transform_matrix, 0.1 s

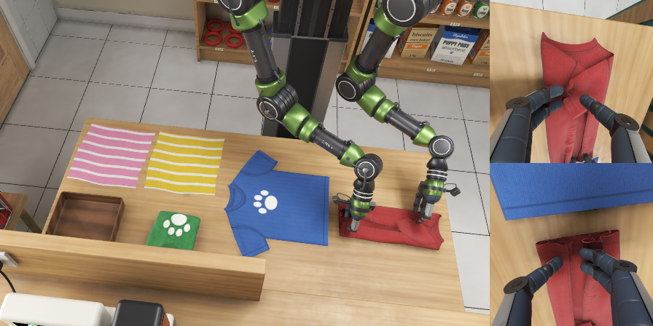R 420 182 29, -1 0 -100, -100 8 1, 25, tips 0 -21 145, 12 20 147, -12 20 146. L 390 410 54, 31 -4 -95, 94 -12 31, 24, tips 0 21 145, 12 -20 147, -12 -20 146. Base. Camera 1111 -173 1356, -56 -1 -83, -7 100 4
right matrix: -0.080 -0.997 -0.014 0.420 -0.997 0.080 -0.001 0.182 0.003 0.014 -1.000 0.029; gripper: 0.025; thumb: 0.000 -0.021 0.145; index: 0.012 0.020 0.147; middle: -0.012 0.020 0.146
left matrix: 0.123 0.943 0.310 0.390 0.992 -0.118 -0.037 0.410 0.002 0.312 -0.950 0.054; gripper: 0.024; thumb: 0.000 0.021 0.145; index: 0.012 -0.020 0.147; middle: -0.012 -0.020 0.146
base: 0.000 0.000 0.000

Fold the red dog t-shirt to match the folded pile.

right matrix: -0.080 -0.984 -0.162 0.420 -0.997 0.078 0.015 0.181 -0.002 0.163 -0.987 0.028; thumb: 0.000 -0.022 0.146; middle: -0.012 0.020 0.147
left matrix: 0.123 0.963 0.238 0.390 0.992 -0.120 -0.027 0.410 0.003 0.240 -0.971 0.062; gripper: 0.025; index: 0.012 -0.020 0.146
